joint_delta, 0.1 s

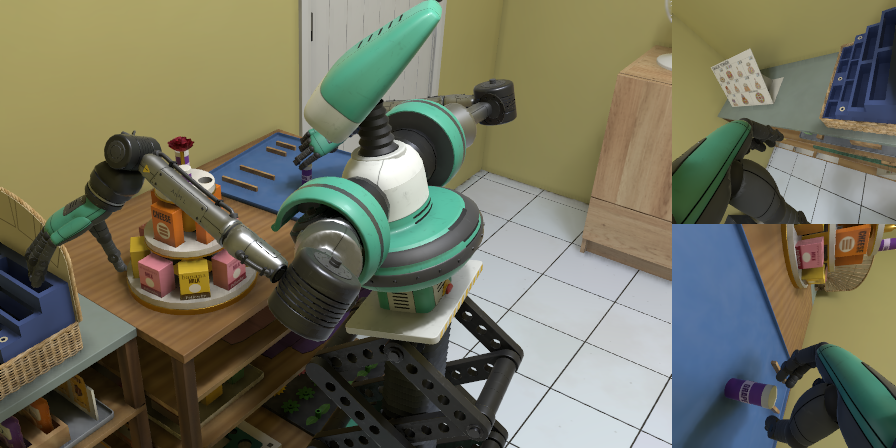R joints 95 110 -97 116 129 -31 -113, 467 -435 845, 67 -19 -72, 27 96 0, 42, tips 15 19 124, 24 75 125, 7 75 125, -10 40 66, -21 39 60. L joints 73 123 -32 121 95 -82 44, 359 490 1088, -1 0 -100, -81 -59 1, 96, tips 15 12 123, 21 -106 124, 4 -106 125, -13 -107 122, -28 -104 102. Torso joints 165. Base. Camera -412 1175 1753, 38 -77 -52, -89 -45 2

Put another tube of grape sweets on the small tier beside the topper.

R505488461489521525459499t500500500r500500499l500500501
